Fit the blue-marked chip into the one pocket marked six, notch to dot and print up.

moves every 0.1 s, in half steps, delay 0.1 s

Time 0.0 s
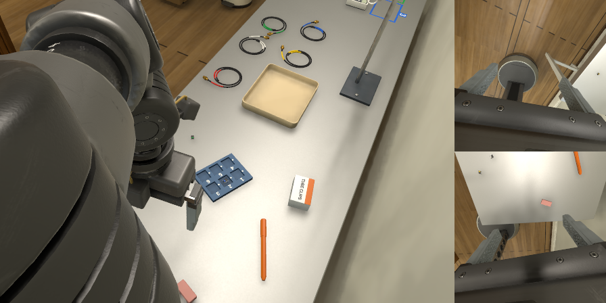C553 R485624312500600500595500469110e486530256 L385627390500600500595500468110e331524369

hold
R500504500 L500504500
R500514500e500516500 L500514500e500516500
R500530500e500530500 L499530501e500530500
R499544501e500542500 L499544501e500542500
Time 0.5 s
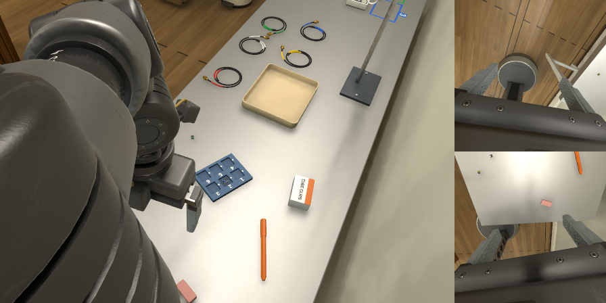C553 R485627312500600500595500469110e486533256 L385630389500600500595500469110e332527369

R499554501e503548503 L500554500e501550501
R500554500e501550501 L499554499e501552501
R500548500e500548500 L500550500e501548501
R500542500e500544500 L500544500e500544500
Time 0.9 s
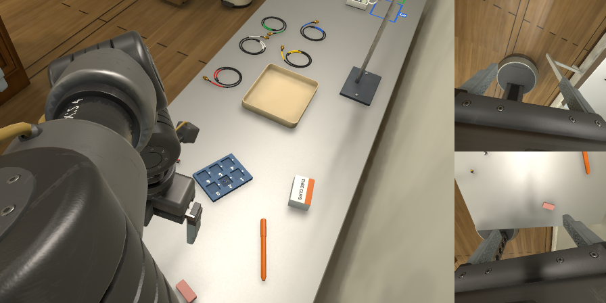C553 R485637312500600500595500469110e486541256 L385640390500600500595500469110e332535369

R499540499e500542500 L499540499e500542500
R499542499e500544500 L499542499e499542501
R499540499e499542499 L499540501e500540500
R500540500e500542500 L499540501e500540500
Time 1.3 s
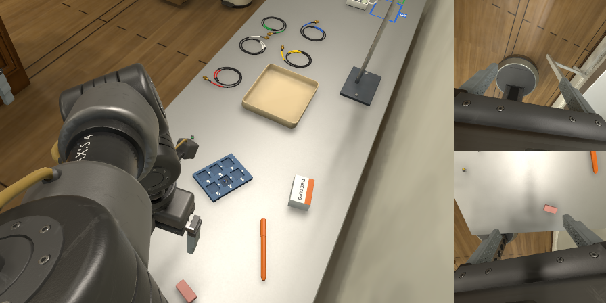C553 R485646312500600500595500469110e486552256 L385650390500600500595500469110e332546369

R500538500e500540500 L500538500e500540500
R500534500e499538499 L500534500e499538499
R499524501e496530499 L500524500e497528497
hold
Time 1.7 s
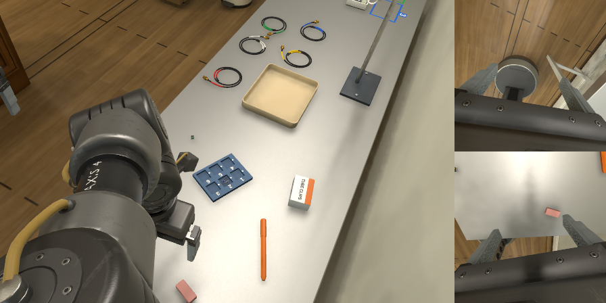C553 R485654312500600500595500469110e486559256 L386657390500600500595500469110e332553369

hold
R499498499
hold
hold
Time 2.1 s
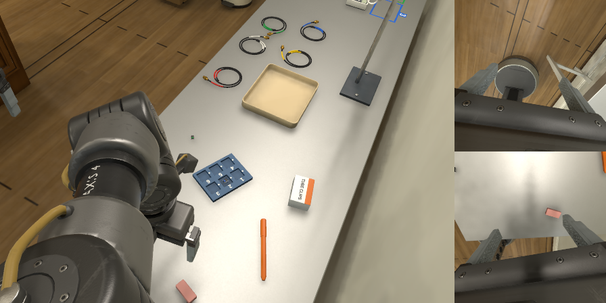C553 R484653312500600500595500469110e486560256 L385657390500600500595500469110e331554369

R517506526500486500497
R530510551500472500500
R540514567500466500500
R541514571501464499470
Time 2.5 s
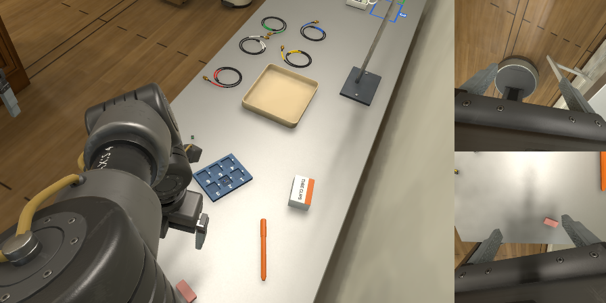C553 R490655321500600500599500484107e485558266 L385657390500600500595500469110e331554369

R543514570501462499500
R544514569501462499469
R543514570500462500500
R543514570500462500483
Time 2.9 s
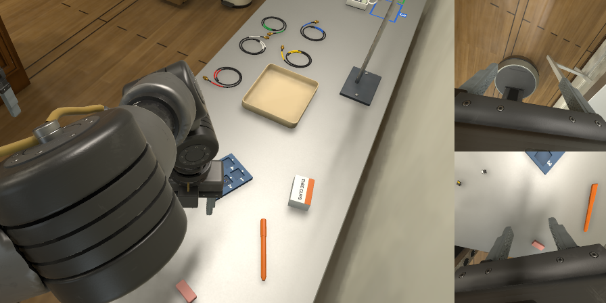C553 R498658335500600499599500510062e483557283 L385657389500600500595500469110e331554369

R541516571501464499500
R541518569501464499486
R543520567501464499500
R543520567501462499500
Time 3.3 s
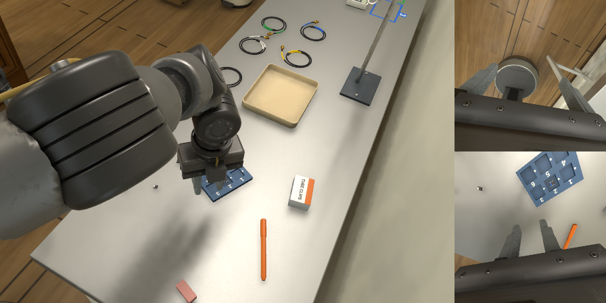C553 R507662350500600499593500536034e480561300 L385657390500600500595500469110e331554369

R540526564501464499500
R536528557501466499500
R526526541500474500500
R517518526500484500500
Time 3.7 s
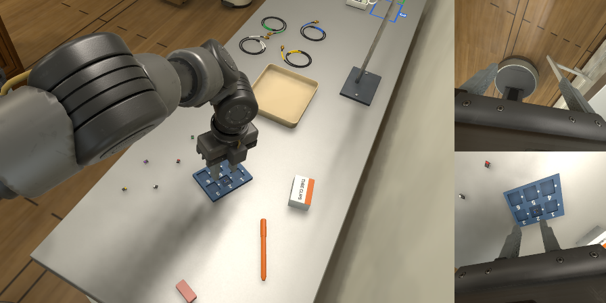C553 R513667360500600499583500556034e476568312 L385657390500600500595500469110e331554369

R508510511501492499500
hold
hold
hold
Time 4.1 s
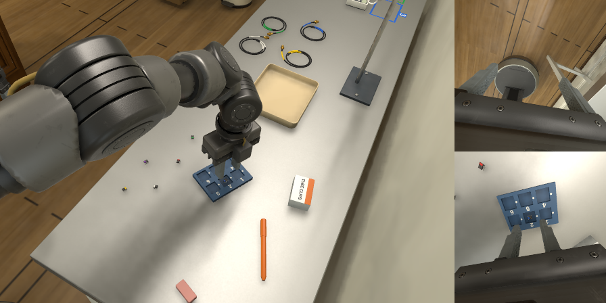C553 R515669363500600500580500560034e475572316 L385657390500600500595500469110e331554369

hold
R500528503500492500482
R500552503500484500500e497526517
R500552500500486500500e488514522
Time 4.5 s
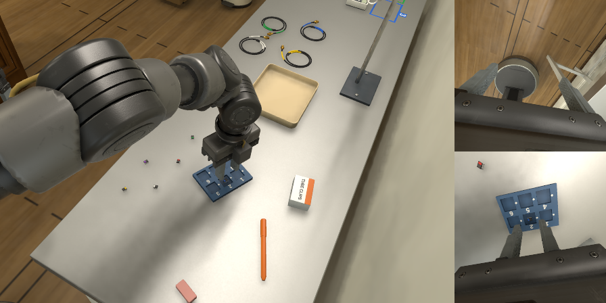C553 R515674363500600500577500564017e475575317 L385657390500600500595500469110e331554369

R499532499500490500500e483498522
Re487494515
hold
hold
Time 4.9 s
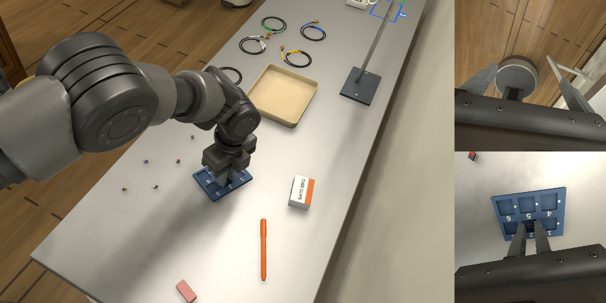C553 R515678363500600500574500568016e472574321 L385657390500600500595500469110e331554369

hold
R500502500
hold
R499500499500502500500
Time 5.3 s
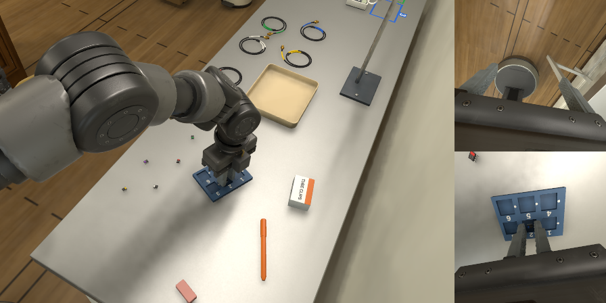C553 R515678363500600500574500567016e473574321 L386657390500600500595500469110e331554369

R499500499501512499500
R499502499501520499500
R500502500500516500500
hold
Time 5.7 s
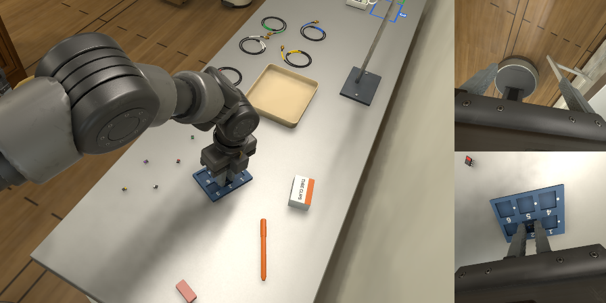C553 R515679363500600500580499560016e473575320 L385657390500600500595500469110e331554369

hold
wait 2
R499500499500500500493
hold
hold
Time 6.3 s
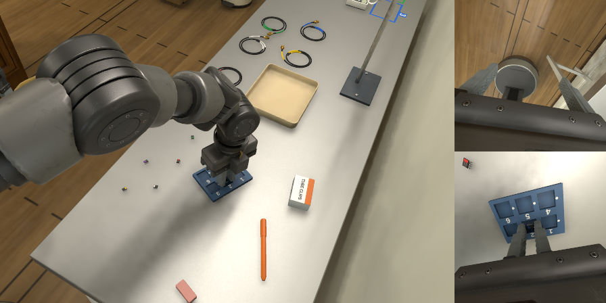C553 R515679363500600500580500560015e473575320 L385657390500600500595500469110e331554369

R500498500
R499496501
R489490505
R476482507
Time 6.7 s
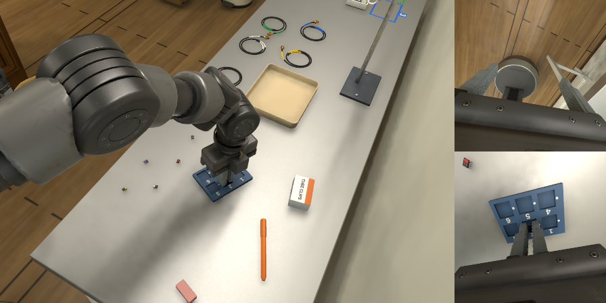C553 R514678363500600500580500559009e473574320 L385657390500600500595500469110e331554369

R460482511
R450490512e496480496
R452502510
R463508508
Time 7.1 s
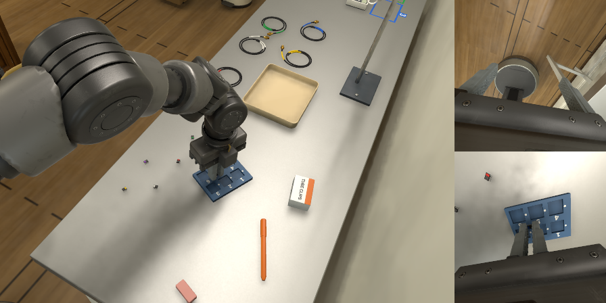C553 R507676365501600500580499560009e472570320 L385657390500600500595500469110e331554369

R479508504
hold
hold
hold
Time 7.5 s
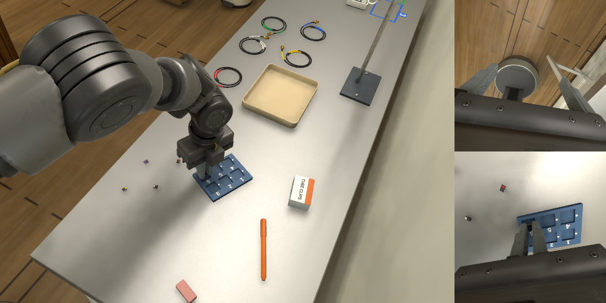C553 R502677366500600500580500560009e471569320 L385657390500600500595500469110e331554369

R500502500
R500506500e509512494
R500508500e510514493
R500508500e509512494
hold
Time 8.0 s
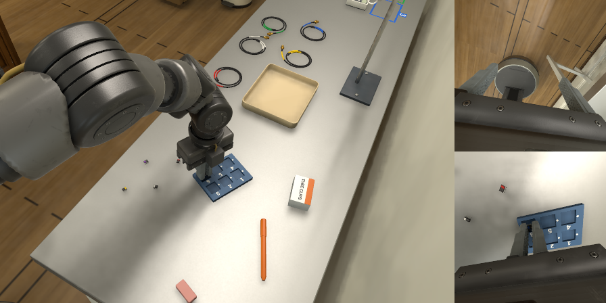C553 R502678366500600500580500560009e473572319 L385657390500600500595500469110e331554369

R499502499
hold
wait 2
R500500500500500500505
hold
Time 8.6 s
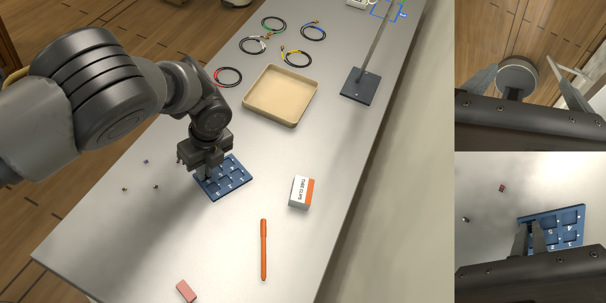C553 R502679366500600500580500560009e473572319 L385657390500600500595500469110e331554369

hold
hold
R499484499500500500511
R497456497
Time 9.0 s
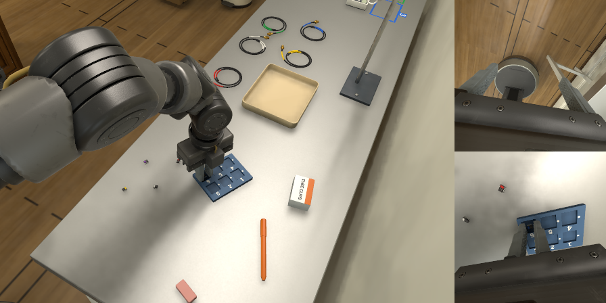C553 R502678366500600500580500560025e473571319 L386657390500600500595500469110e331554369

R490432493500500500533
R482420484e502448462
R481424480500500500540e505452456
R482436481499500501526e503462463
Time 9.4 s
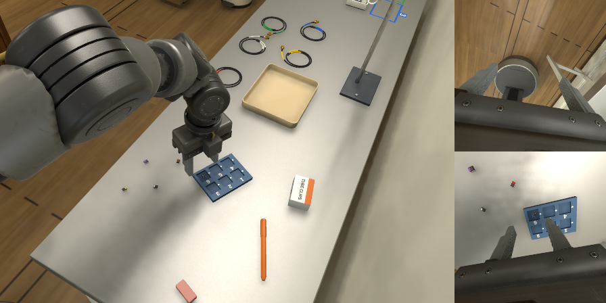C553 R500665364501600500580499559061e473563314 L385657390500600500595500469110e331554369

R488456487499500501500e502476476
R493480496e500490489
hold
hold
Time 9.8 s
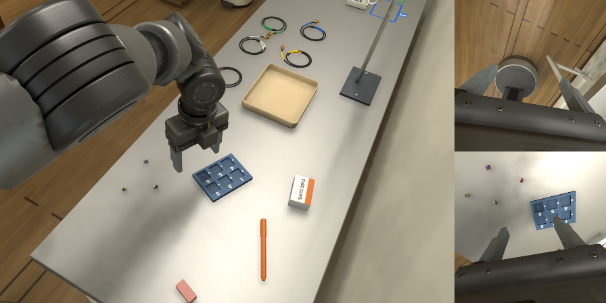C553 R498657361500600500580500559080e473558309 L385657390500600500595500469110e331554369

hold
R499500499
hold
hold
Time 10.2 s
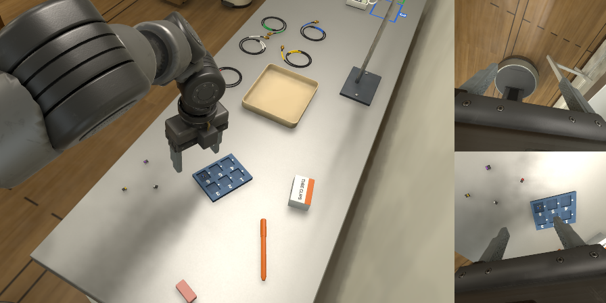C553 R498658361500600500580500559080e473558309 L385657390500600500595500469110e331554369

R500500500
hold
hold
hold
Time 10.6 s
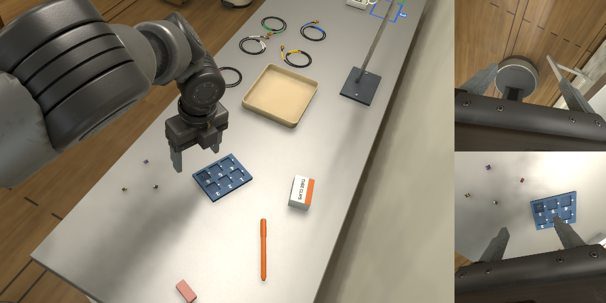C553 R498658361500600500580500559080e473558309 L385657390500600500595500469110e331554369

done
